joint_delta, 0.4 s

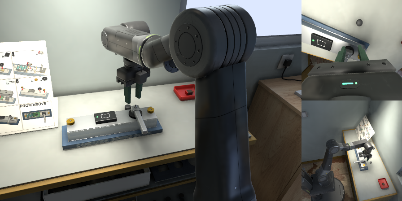R joints -15 33 67 0 79 -14, 598 73 121, 0 0 -100, 48 -88 0, 39. Torso joints 333. Base. Camera -51 255 587, 76 -29 -58, -31 -95 7

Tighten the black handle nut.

R514586406499507023500 B500500500
